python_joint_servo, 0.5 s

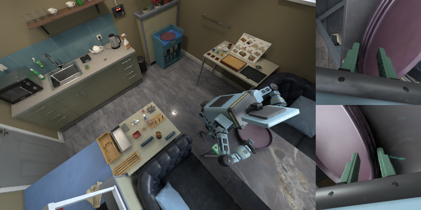R joints 126 52 -100 135 88 -49 80, 378 -82 792, -1 56 -83, 2 -83 -56, 35. L joints 91 84 -64 131 109 -63 39, 377 261 791, -1 -57 -82, 0 -82 57, 35. Torso joints 275. Base. Camera 76 -937 2222, -45 23 -86, 60 79 -10
right.servo_j([2.191, 0.909, -1.751, 2.354, 1.544, -0.861, 1.395])
right.gripper.move(0.035)
left.servo_j([1.588, 1.461, -1.118, 2.279, 1.894, -1.094, 0.681])
left.gripper.move(0.035)
torso.move(0.275)
base.move(0.000, 0.000, 0.000)

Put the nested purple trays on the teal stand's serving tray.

right.servo_j([2.159, 0.909, -1.767, 2.354, 1.498, -0.845, 1.400])
left.servo_j([1.558, 1.462, -1.135, 2.280, 1.868, -1.062, 0.668])
